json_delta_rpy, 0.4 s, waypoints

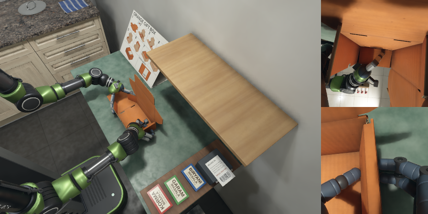R 538 -102 24, 64 0 -77, 0 -100 0, 23, tips 0 -28 130, 12 13 131, -12 13 131. L 499 98 45, -2 -90 -44, 100 -2 0, 126, tips 0 86 138, 12 -72 147, -12 -77 144. Base. Camera 349 -474 925, 30 44 -85, 83 -55 1

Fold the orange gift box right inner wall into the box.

{"right": {"position": {"x": -1.3, "y": 0.0, "z": 1.5}, "rotation": {"roll": 0.0, "pitch": -0.1, "yaw": 0.1}, "grip": 0.15, "thumb": {"thumb_x": 0.0, "thumb_y": 2.2, "thumb_z": -1.0}, "index": {"index_x": 0.0, "index_y": -2.6, "index_z": -1.3}, "middle": {"middle_x": 0.0, "middle_y": -2.4, "middle_z": -1.2}}, "left": {"position": {"x": -0.1, "y": -0.4, "z": 0.0}, "rotation": {"roll": 0.0, "pitch": 0.0, "yaw": 0.1}, "thumb": {"thumb_x": 0.0, "thumb_y": -0.1, "thumb_z": 0.0}, "index": {"index_x": 0.0, "index_y": 0.2, "index_z": 0.6}, "middle": {"middle_x": 0.0, "middle_y": 1.2, "middle_z": 0.5}}, "base": {"forward": 0.0, "left": 0.1, "turn_left": 0.0}}
